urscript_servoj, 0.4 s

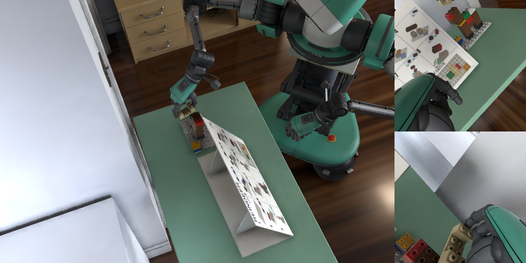R joints 141 68 -111 108 69 -79 67, 599 -340 180, 1 0 -100, 89 -46 1, 38, tips 15 12 125, 14 85 125, 6 45 63, -10 43 56, -22 42 51. L joints 87 52 -61 123 81 -68 9, 486 56 122, 0 -4 -100, -52 85 -3, 30, tips 15 -16 124, 15 -77 125, 7 -44 74, -10 -40 66, -22 -39 59. Torso joints 104. Base. Camera 1369 249 1546, -44 -31 -84, -47 88 -8
servoj([2.4532, 1.1904, -1.9417, 1.8762, 1.2074, -1.3748, 1.1689]) # right
rq_move(154) # right
set_thumb([0.015, 0.012, 0.125]) # right
set_index([0.014, 0.085, 0.125]) # right
set_middle([0.006, 0.045, 0.063]) # right
set_ring([-0.010, 0.043, 0.056]) # right
set_little([-0.022, 0.042, 0.051]) # right
servoj([1.5269, 0.9154, -1.0614, 2.1462, 1.4142, -1.1928, 0.1493]) # left
rq_move(177) # left
set_thumb([0.015, -0.016, 0.124]) # left
set_index([0.015, -0.077, 0.125]) # left
set_middle([0.007, -0.044, 0.074]) # left
set_ring([-0.010, -0.040, 0.066]) # left
set_little([-0.022, -0.039, 0.059]) # left
set_torso([0.104])
set_base([0.000, 0.000, 0.0000])

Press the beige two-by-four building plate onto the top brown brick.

servoj([2.4389, 1.0882, -1.9229, 1.9202, 1.2001, -1.5438, 1.4725]) # right
rq_move(194) # right
set_thumb([0.016, 0.031, 0.123]) # right
set_index([0.016, 0.067, 0.124]) # right
set_middle([0.006, 0.044, 0.062]) # right
set_little([-0.021, 0.041, 0.051]) # right
servoj([1.5274, 0.9143, -1.0617, 2.1458, 1.4135, -1.1927, 0.1500]) # left
set_index([0.015, -0.078, 0.125]) # left
set_middle([0.007, -0.044, 0.073]) # left
set_little([-0.021, -0.039, 0.059]) # left
set_base([0.000, 0.000, -0.0002])
